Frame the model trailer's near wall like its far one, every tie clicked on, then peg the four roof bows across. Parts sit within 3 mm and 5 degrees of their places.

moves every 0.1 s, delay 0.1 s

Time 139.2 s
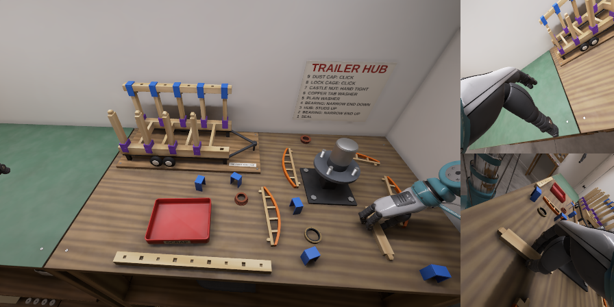C544 R599641323500600500400500507021t515526624i521562626m505563625e618586255 L379584309500600500526500403096t515512623i521394624m504394625e364557218 E486544

Rt502522493i499486495m500493497
Rt502521494i499485495
R501501500m500493498
R501495500
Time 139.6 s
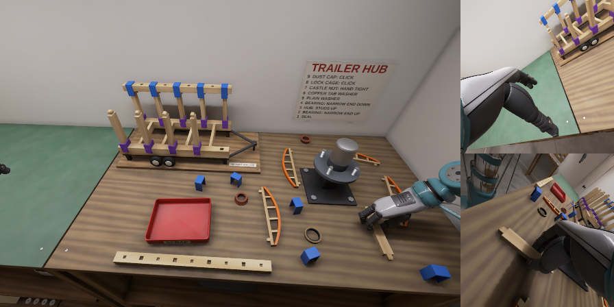C544 R599641323500600500400500507020t515528624i521562626m504563625e618586255 L379584309500600500526500403096t515512623i521394624m504394625e364557218 E486544

R500487500
R496474499499501501500
R492464497497503503500
R481460494494506507500
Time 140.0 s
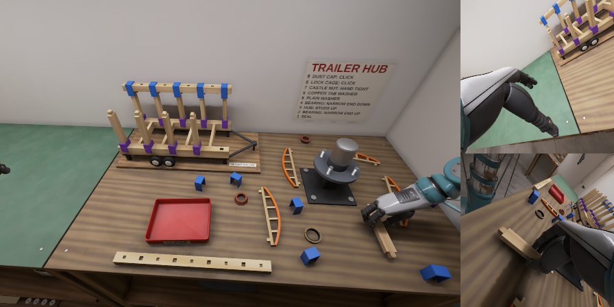C544 R598635322500600500400500507020t515528624i521562626m504562625e619584255 L379584309500600500526500403096t515512623i521394624m504394625e364557218 E486544

R469460491491510511500
R460461488488513514500
R455462487486514516500
R453465492485515517500e497506497
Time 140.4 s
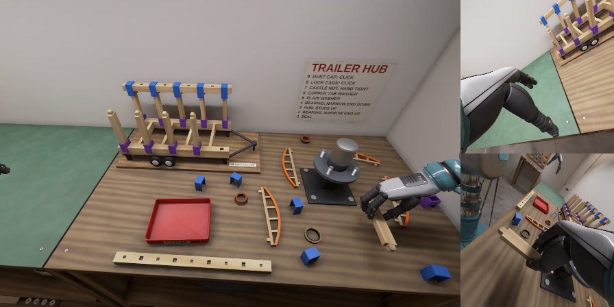C544 R586618318485598488403488521020t515527624i521562626m504562625e620583253 L379584309500600500526500403096t515512623i521394624m504394625e364557218 E486544

R451468499484516518500e496506500
R449471506484517519500e494509504
R447474512484518519500
R447477516484518520500
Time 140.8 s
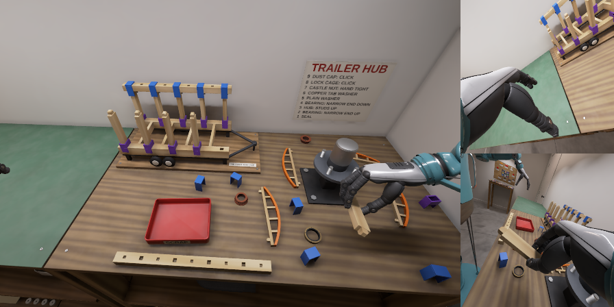C544 R561602317454585473418472550020t515527624i521562626m504562625e617587254 L379584309500600500526500403096t515512623i521394624m504394625e364557218 E486544

R448480520484518520500
R450487527484517519500
R452493535485517518500
R454497542486517517500
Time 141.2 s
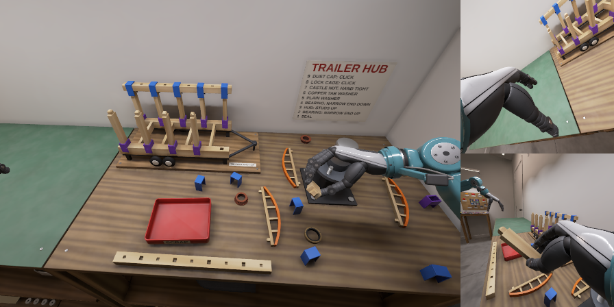C544 R538594326427561470442468575020t515527624i521562626m504562625e611594260 L379584309500600500526500403096t515512623i521394624m504394625e364557218 E486544

R455500544486516517500
R455502545486516516500
R456503546487516516500
R459506548488515515500
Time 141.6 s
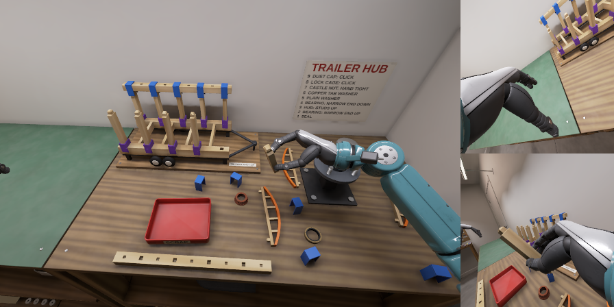C544 R518592344409535478468476592020t515527624i521562626m504562625e597602271 L379584308500600500526500403096t515512623i521394624m504394625e364557218 E486544

R461509550488514513500
R464512552489513512500
R466514553490513511500
R468516551490512510500
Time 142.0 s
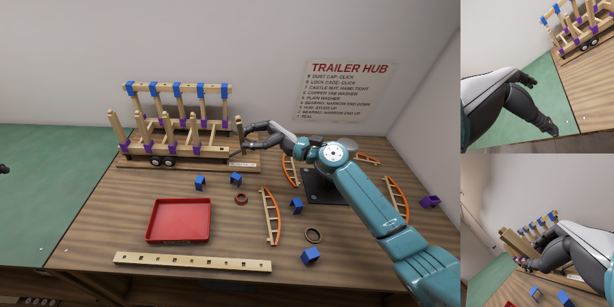C544 R502595366401513491489488599020t515527624i521562626m504562625e578607282 L379584308500600500526500403096t515512623i521394624m504394625e364557218 E486544

R471517546491511509500
R479520533494508506500
R487521519496505503500
R494518509498503501500
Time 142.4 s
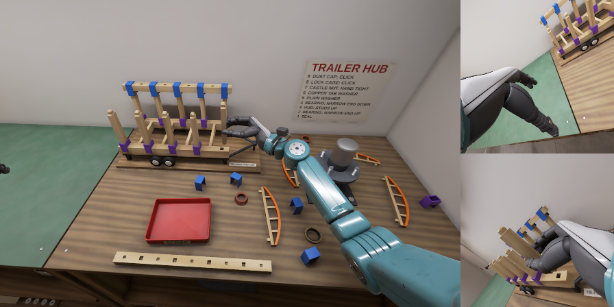C544 R492600381400501502502498600020t515527624i521562626m504562625e564607288 L379584308500600500526500403096t515512623i521394624m504394625e364556218 E486544

R498512503
R500507500
hold
hold
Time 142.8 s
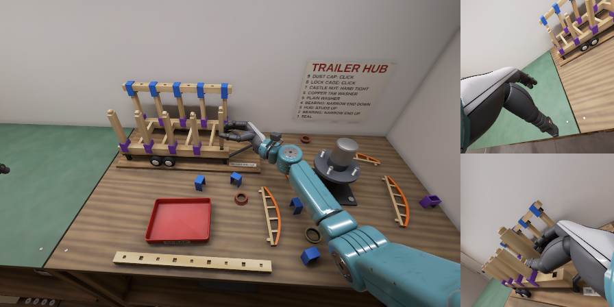C544 R491605384400500504504500600020t515527624i521562626m504562625e559607289 L379584308500600500526500403096t515512623i521394624m504394625e364557218 E486544

hold
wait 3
R500501500
R500502500
R499503500500499499500
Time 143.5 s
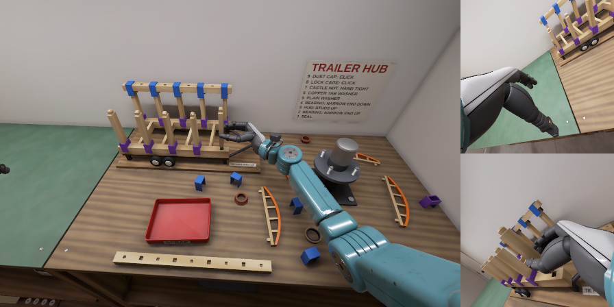C544 R491606384400500504504500600020t515527624i521562626m504562625e559607289 L379584308500600500526500403096t515512623i521394624m504394625e364556218 E486544

R499505500
R500506500
R500506500
R500506500
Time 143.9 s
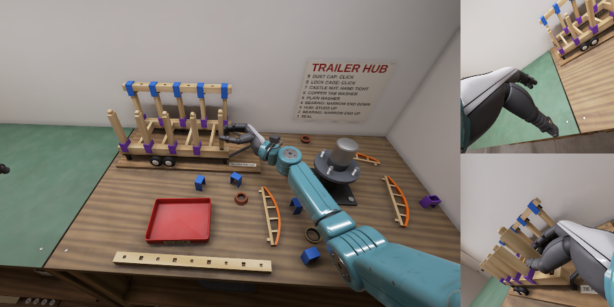C544 R490608383400501504504500600020t515527624i521562626m504562625e558607289 L379584308500600500526500403096t515512623i521394624m504394625e364556218 E486544

R500506500
R500506500
R500505500
R500504500
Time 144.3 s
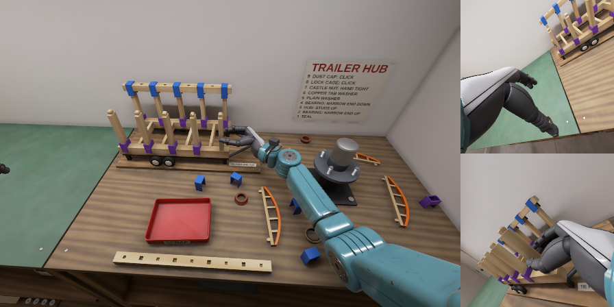C544 R490610383400501504504500600020t515527624i521562626m504562625e557607289 L379584308500600500526500403096t515512623i521394624m504394625e364556218 E486544

hold
R500502500500500500500
hold
Rt501521493i500486495
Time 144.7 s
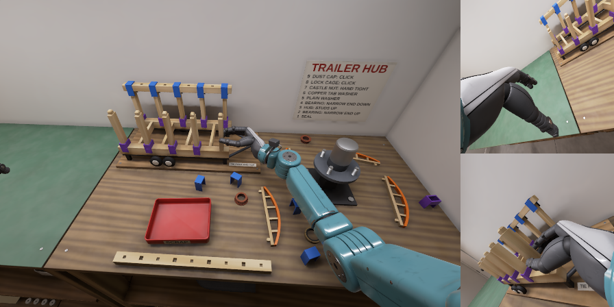C544 R490610384400500504504500600020t515527624i521562626m504562625e557607289 L379584309500600500526500403096t515512623i521394624m504394625e364557218 E486544

Rt500511497i500493498m500497499
R500501500t499500500i499500500m500499500
Rt500499500i499501500m500501500
Rt500499500i500502500m500502500
Rt500499500i500502500m500503500
R500500500t500498500i500503500m500503500
R504496500t500492500i500510500m500509500
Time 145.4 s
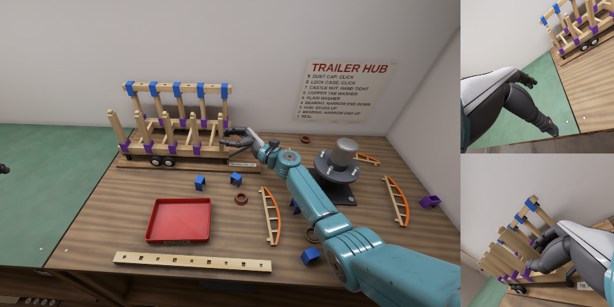C544 R490611383400501504504500600025t515525624i521565626m504565626e557607289 L379584308500600500526500403096t515512623i521394624m504394625e364556218 E486544

R510491500t500491500i500512500m500511500
R514488499t500494500
R516487499t500498500
R512490499
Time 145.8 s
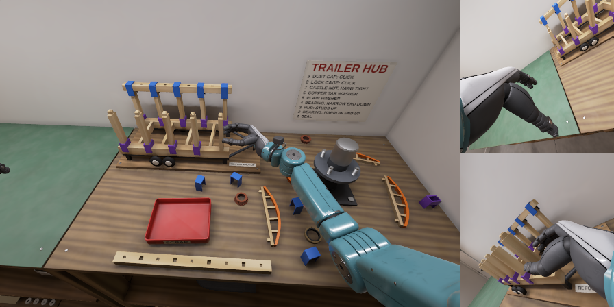C544 R494608383400501504504500600043t515517624i521576626m504575626e560607288 L379584309500600500526500403096t515512623i521394624m504394625e364556218 E486544

R506495500
hold
hold
R506496495499501498500t500497500i500502500m500503500
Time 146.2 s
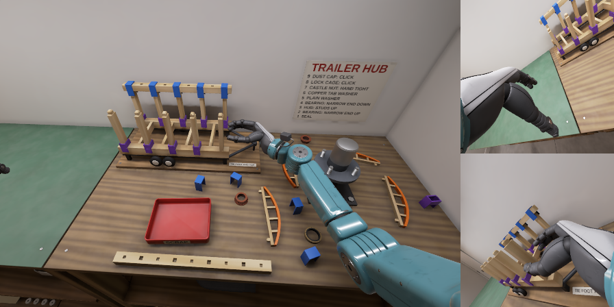C544 R497605383400501504504500600045t515517624i521577626m504577626e563607288 L379584308500600500526500403096t515512623i521394624m504394625e364556218 E486544

R514491487498502495500
R524484476497504491500
R532478467496505488500
R536473461496505486500e556488474
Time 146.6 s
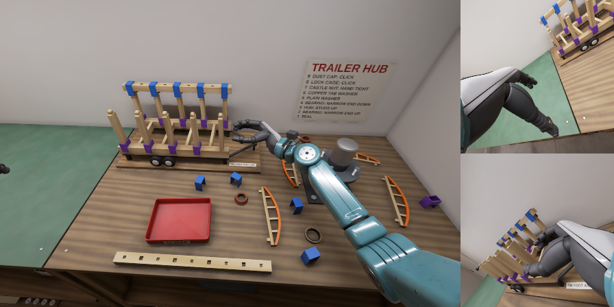C544 R503602378401509507507502600049t515515624i521579626m504579626e576607284 L379584308500600500526500403096t515512623i521394624m504394625e364556218 E486544

R539471459495505485500
R544473464494505481500
R549478470494505477500
R554483478494504472500
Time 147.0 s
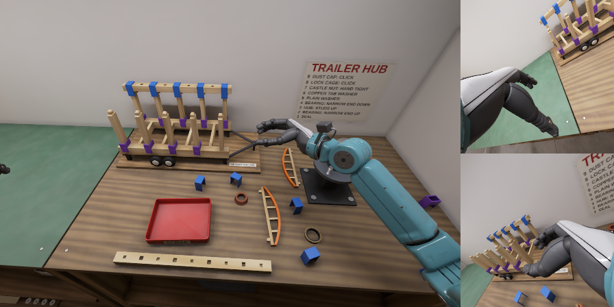C544 R523590361408537514518506598050t515514624i521579626m504579626e602597273 L379584309500600500526500403096t515512623i521394624m504394625e364557218 E486544

R558488483493502469500
R559490486493502467500
R559490486493502466500
R560491487492502466500
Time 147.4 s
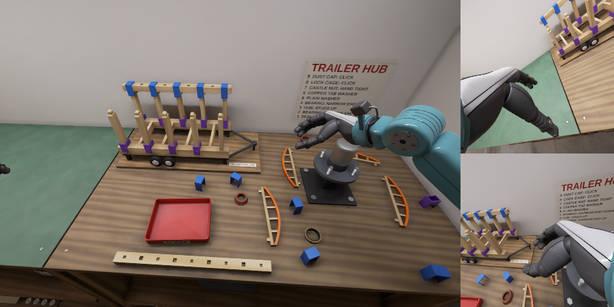C544 R548587354435574513525504597050t515514624i521579626m504579626e620575271 L379584309500600500526500403096t515512623i521394624m504394625e364557218 E486544

R560492489492501468500
R561493490491500470500
R561494491491499472500
R561494492490498474500
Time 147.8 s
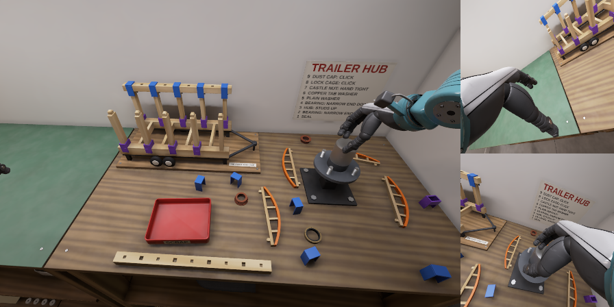C544 R571585349470595506527502596050t515514624i521579626m504579626e625562270 L379584309500600500526500403096t515512623i521394624m504394625e364557218 E486544

R562495493490498475500
R562495493490498475500
R561497492490498476500
R559505493490497480500
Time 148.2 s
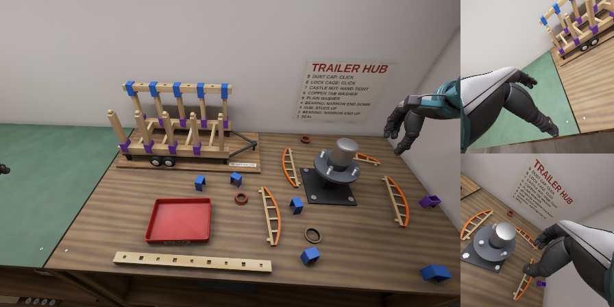C544 R601582346511599492526505597050t515514624i521579626m504579626e626559268 L379584309500600500526500403096t515512623i521394624m504394625e364557218 E486544

R555517494490495485500
R550532496490492492500
R545543498491490499500
R542550499491489503500
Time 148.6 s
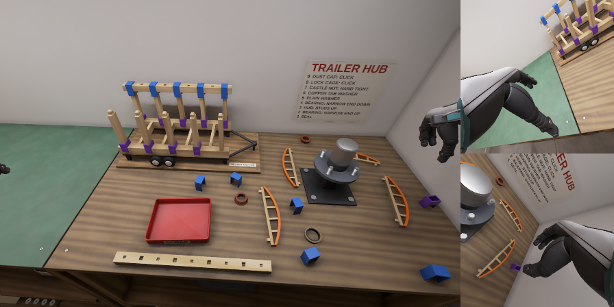C544 R621589344529594482520512597050t515514624i521579626m504579626e626564264 L379584309500600500526500403096t515512623i521394624m504394625e364557218 E486544

R540551499492488504500e499509492
R539551499492488504500
R536549499493490503500
R527544500495492502500
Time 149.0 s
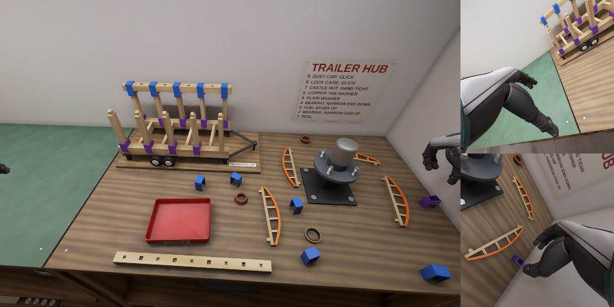C544 R641613343528593474500527596050t515514624i521579626m504579626e625569262 L379584308500600500526500403096t515512623i521394624m504394625e364556218 E486544

R517538500497495501500
R508527500499497501500
R502517500
R500508500500500500500
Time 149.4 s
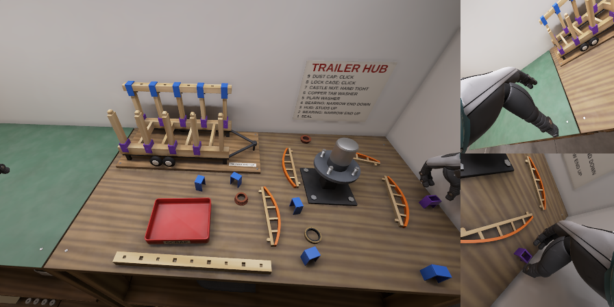C544 R647627343527592472493531595050t515514624i521579626m504579626e624571264 L379584308500600500526500403096t515512623i521394624m504394625e364556218 E486544

R500503500
hold
hold
hold
R500504501t500506500i500494500m500494500
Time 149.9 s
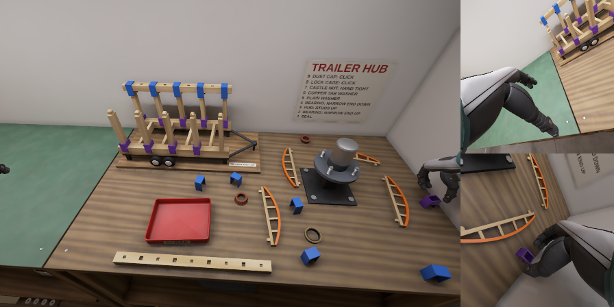C544 R647628343528592472493531595050t515514624i521579626m504579626e624571264 L379584309500600500526500403096t515512623i521394624m504394625e364556218 E486544

R501508501500499500500
R502513500t500506500i500493500m500494500
R503516498500499500500t500505500i500492500m500494500
R504515497t500504500i500493500m500494500
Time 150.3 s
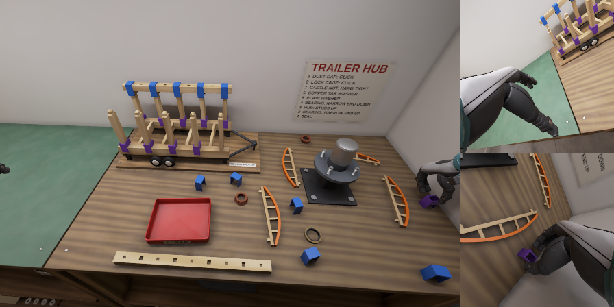C544 R648632343528592472492531595038t515520625i521572626m504573626e623572265 L379584308500600500526500403096t515512623i521394624m504394625e364556218 E486544

R503511497t500504500i500492500m500494500
Rt500505500i500492500m500494500
Rt500505500i500492500m500494500
Rt500502499i500494499m500494499
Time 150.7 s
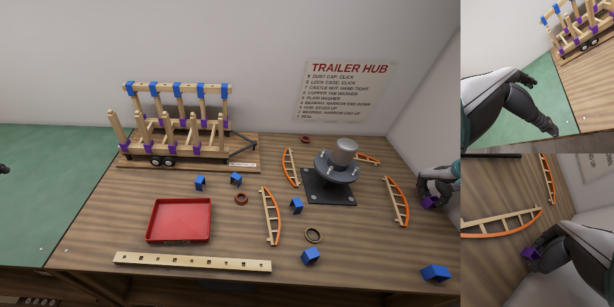C544 R649636342528592472492531595025t515525625i521563626m504565626e622574265 L379584308500600500526500403096t515512623i521394624m504394625e364557218 E486544

Rt500500499i500498499m500494500
Rm500494500
Ri500497499m500499500
Rt501509499i500492498m500499499
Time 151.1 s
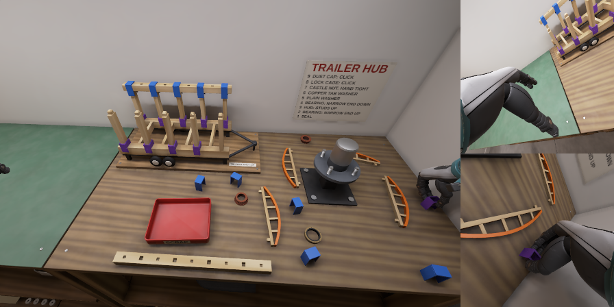C544 R649636342528592472492531595022t515523624i521561626m504560626e622574265 L379584308500600500526500403096t515512623i521394624m504394625e364557218 E486544

Rt501517496i499488496m500497497
Rt502522494i499486495m500494497
hold
Rt502520495i499485495
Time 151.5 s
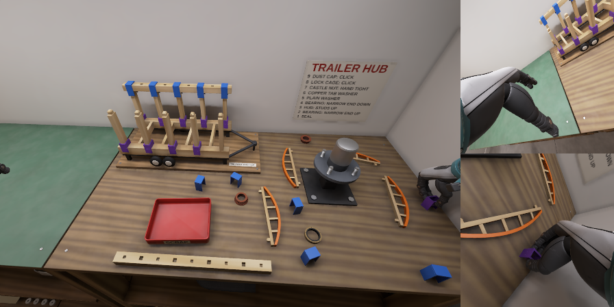C544 R649636342528592472492531595019t515526624i521559626m504560625e622574265 L379584308500600500526500403096t515512623i521394624m504394625e364557218 E486544

R500494500m501493497
R499486501500499500500
R495477503500497500500
R489472507500494500500
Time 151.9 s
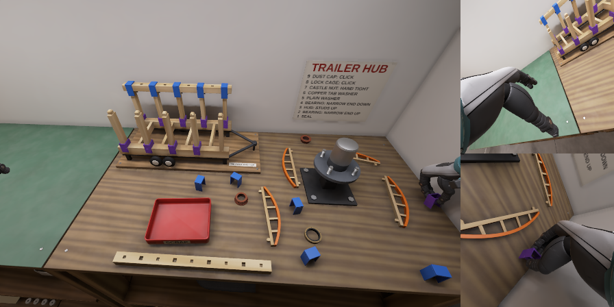C544 R648630343528592473490531595018t515526624i521559626m505560625e623572264 L379584308500600500526500403096t515512623i521394624m504394625e364556218 E486544

R475479516500487500500
R460490525500480500500
R451498532500475500500
R447503534501472500500
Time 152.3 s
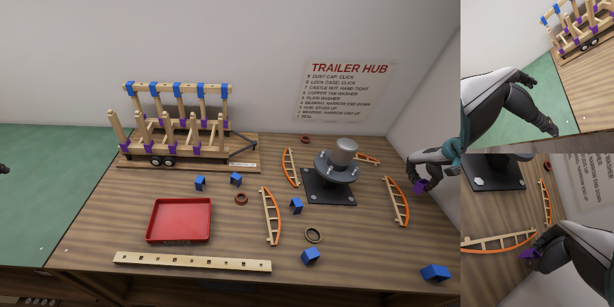C544 R633625353535592481466531589018t515526624i521559626m505560625e622569270 L379584308500600500526500403096t515512623i521394624m504394625e364557218 E486544

R449507533501473501500
R455509529501476501500
R469514521501484501500
R483518511500491500500
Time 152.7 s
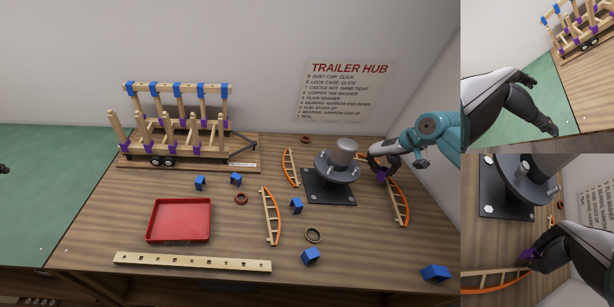C544 R616628364538592494439530574018t515526624i521559626m505560625e616574279 L379584308500600500526500403096t515512623i521394624m504394625e364557218 E486544

R493516504
R498511501
R500506500
hold
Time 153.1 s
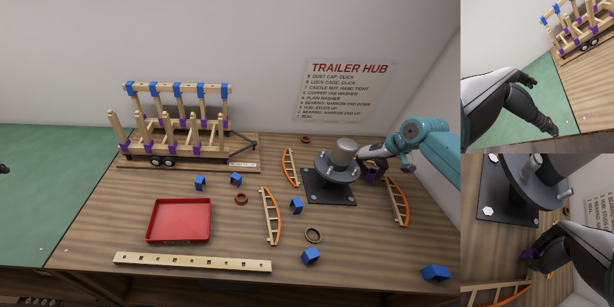C544 R613634366539592496436530571018t515526624i521559626m505560625e612579282 L379584309500600500526500403096t515512623i521394624m504394625e364556218 E486544

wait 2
R501501499
R501503499
R501505500500500501500
R500506500
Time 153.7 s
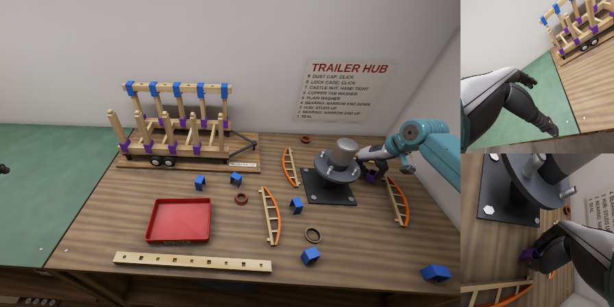C544 R613635366539592496436530571018t515526624i521559626m505560625e612579282 L379584308500600500526500403096t515512623i521394624m504394625e364556218 E486544

R500505500
R499506500
R500500500
hold
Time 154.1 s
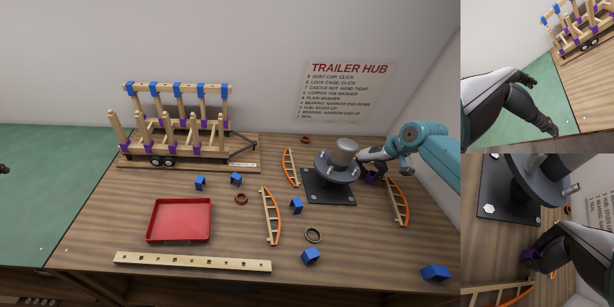C544 R614636366538592496436529571018t514526624i521558626m505559625e612579282 L379584309500600500526500403096t515512623i521394624m504394625e364557218 E486544

hold
Ri500487495m499495498
hold
hold
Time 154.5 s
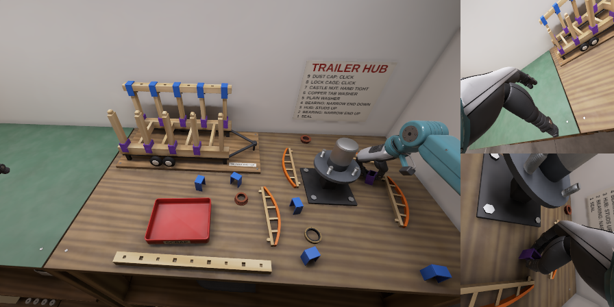C544 R613636366538592496436530571018t514526624i521558626m504559625e612579282 L379584309500600500526500403096t515512623i521394624m504394625e364557218 E486544

R499500500t502517495i499489495m500496498
R499499500t501507498i499495498m500498499
Rt500499500i499500500m501500500
Ri500501500m500501500
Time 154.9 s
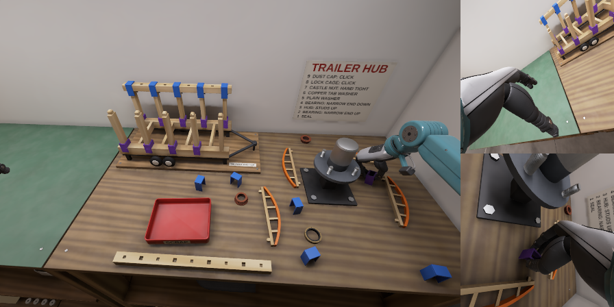C544 R613636366538592496436530571019t514525624i522558626m504560625e612579282 L379584308500600500526500403096t515512623i521394624m504394625e364556218 E486544

Rt500499500i500502500m500502500
R500498500t500498500i500502500m500503500
R497491500t500496500i500505500m500505500
R493484500t501492500i500514500m500511500
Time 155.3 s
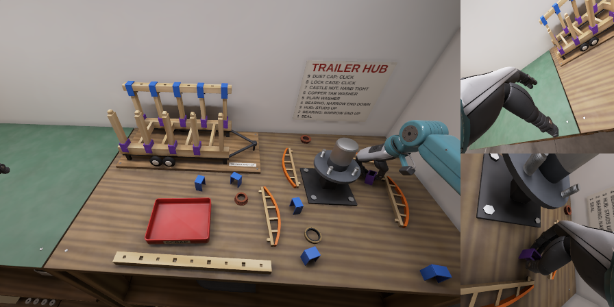C544 R613635366538592496436530571024t514523624i521561626m504562625e612579282 L379584308500600500526500403096t515512623i521394624m504394625e364556218 E486544

R492480501i500514499m500512500
R492480501t501497500
R495488501t500501500i500504500
hold
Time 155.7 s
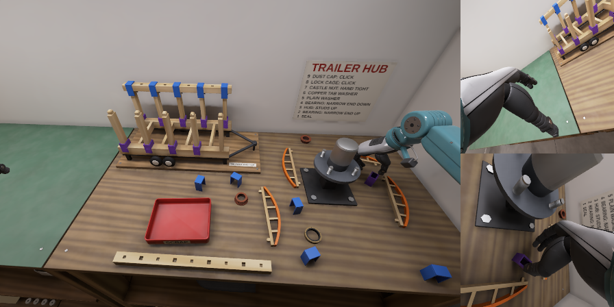C544 R610627366538592496436530571044t515516624i521575625m504575625e613576282 L379584308500600500526500403096t515512623i521394624m504394625e364556218 E486544

R500500500500500500500
Rt500501500
Rt500498500i500502500m500503500
R501499500501504503500t500492500i500508500m500508500
R503499499502510506500
